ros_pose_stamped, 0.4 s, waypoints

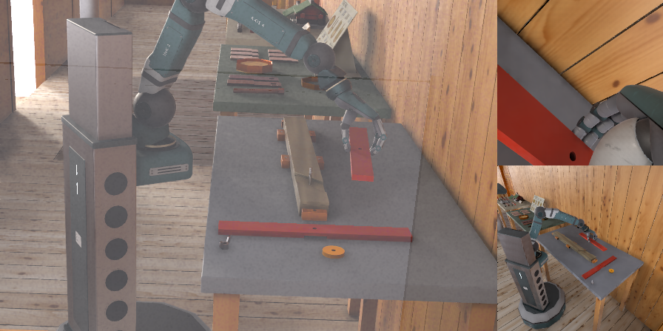R 392 -482 940, -11 -15 -98, 73 -68 2, 43, tips 15 18 124, 21 75 126, 4 78 125. Base. Camera -757 -1937 1509, 47 82 -32, 87 -49 5
pose: {position: {x: 0.3916, y: -0.4818, z: 0.9398}, orientation: {x: 0.913, y: 0.398, z: -0.079, w: 0.048}}
gripper: {position: 0.0429}
thumb: {thumb_x: 0.0146, thumb_y: 0.0184, thumb_z: 0.1242}
index: {index_x: 0.0213, index_y: 0.0746, index_z: 0.1257}
middle: {middle_x: 0.0042, middle_y: 0.0779, middle_z: 0.1248}
base: {forward: 0.0000, left: 0.0000, turn_left: 0.000}

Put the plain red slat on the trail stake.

pose: {position: {x: 0.2839, y: -0.4760, z: 0.9411}, orientation: {x: 0.942, y: 0.324, z: -0.084, w: 0.037}}
gripper: {position: 0.0284}
thumb: {thumb_x: 0.0159, thumb_y: 0.0353, thumb_z: 0.1211}
index: {index_x: 0.0207, index_y: 0.0613, index_z: 0.1233}
middle: {middle_x: 0.0042, middle_y: 0.0745, middle_z: 0.1239}
